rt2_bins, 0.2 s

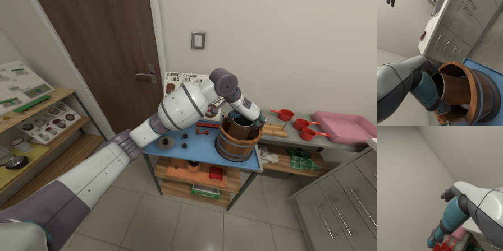R 459 -625 472, 94 29 -19, 34 -89 30, 119, tips 21 -14 152, 30 130 154, 6 130 155. L 708 -160 190, 42 -10 -90, 24 97 0, 88, tips 22 -4 154, 30 -113 155, 6 -112 154. Base. Head 10 43. Camera 221 14 589, 72 13 -68, 17 -99 0

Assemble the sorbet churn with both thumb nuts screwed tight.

0 128 128 128 128 128 128 0 128 128 128 128 128 128 128 128 128 128 128 125 129 129 128 99 128 128 128 128 128 128 128 128 128 128 128 128 128 128
